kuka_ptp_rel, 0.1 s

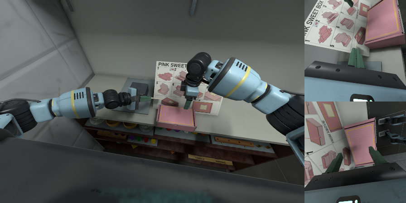R joints 89 23 -76 86 75 -97 -29, 514 -106 1002, 3 -1 -100, -100 2 -3, 80. L joints 74 49 -86 104 57 -13 129, 531 97 966, 53 -74 -42, -60 2 -80, 0. Torso joints 498. Base. Head 9 49. Camera 117 12 1420, 65 10 -75, 15 -99 0

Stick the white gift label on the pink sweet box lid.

L: PTP_REL {A1 -5.02, A2 -2.47, A3 4.72, A4 0.88, A5 -6.57, A6 -2.49, A7 1.95}
